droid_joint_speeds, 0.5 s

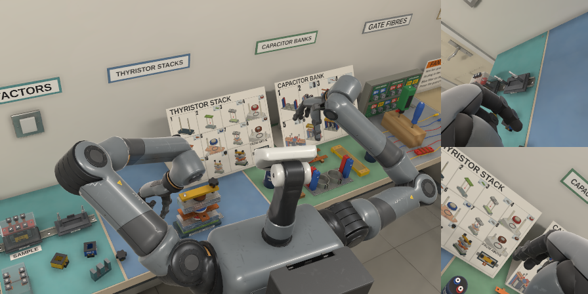R joints 11 84 29 129 86 -96 39, 460 -352 320, 0 0 -100, 100 0 0, 96, tips 17 -13 122, 29 106 124, 6 107 125, -18 107 121. L joints 131 67 -120 125 -89 89 -62, 413 187 153, -14 12 -98, -63 -77 0, 27, tips 17 -17 124, 26 -76 125, 6 -44 75, -13 -40 67. Torso joints 620. Base. Camera -465 414 1126, 70 -35 -62, -39 -92 7

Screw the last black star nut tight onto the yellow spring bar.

[0.00, 0.00, 0.00, 0.00, 0.00, 0.00, 0.00, 0.00, 0.000, 0.000, 0.000, 0.000, 0.000, 0.000, 0.000, 0.000, 0.000, 0.000, 0.000, 0.000, -0.37, 0.14, -0.23, -0.08, -0.22, 0.08, 0.28, 0.71, 0.000, 0.000, 0.000, 0.000, 0.000, 0.000, 0.000, 0.000, 0.000, 0.000, 0.000, 0.000, -0.001, 0.000, 0.000, 0.000]
